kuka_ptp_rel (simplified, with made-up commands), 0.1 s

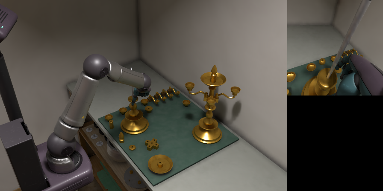R joints -2 34 13 95 47 34 -58, 552 230 210, -22 25 -94, 77 64 -1, 51, tips 16 0 125, 15 87 125, 6 44 74, -10 40 66, -22 39 59. Torso joints 772. Base. Camera -157 -1001 1258, 42 69 -59, 84 -54 -3

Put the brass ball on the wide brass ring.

PTP_REL {A1 -2.14, A2 0.44, A3 -2.16, A4 -3.08, A5 -1.39, A6 -0.35, A7 5.59}
GRIP(37.4)
SET_thumb({thumb_x 0.0, thumb_y 3.7, thumb_z 0.1})
SET_index({index_x 0.0, index_y 1.7, index_z 0.0})
